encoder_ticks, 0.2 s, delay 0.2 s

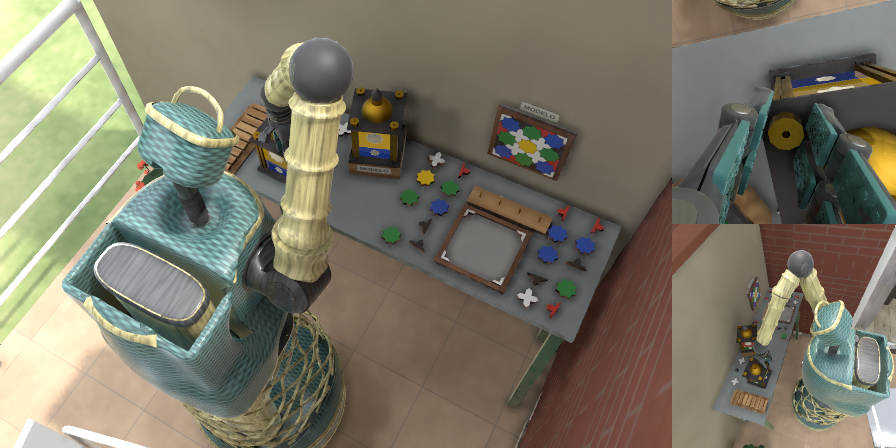R joints 159 1 41 132 -25 -35 89, 444 49 181, 0 0 -100, 47 88 0, 28. Torso joints 617. Base. Camera -401 -694 1678, 40 29 -87, 49 -87 -6
3862,2065,2520,3553,1758,1645,3058,28,617,0,0,2048

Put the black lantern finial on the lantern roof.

3876,2079,2527,3547,1767,1618,3049,28,617,0,0,2048
